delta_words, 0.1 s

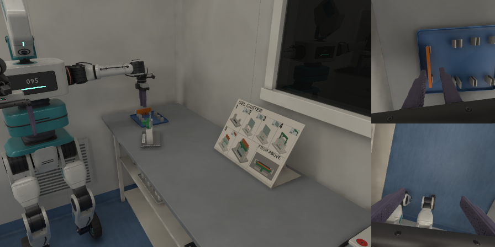R -639 418 880, 0 100 0, -78 0 -63, 128. L -304 597 1791, 0 100 -1, 57 0 -82, 30. Base. Camera 685, 0 38 92, 100 0 0

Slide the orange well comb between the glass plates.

R near 1 tipaway 0 L left 1 down 3 away 11 cw 5 B500500500
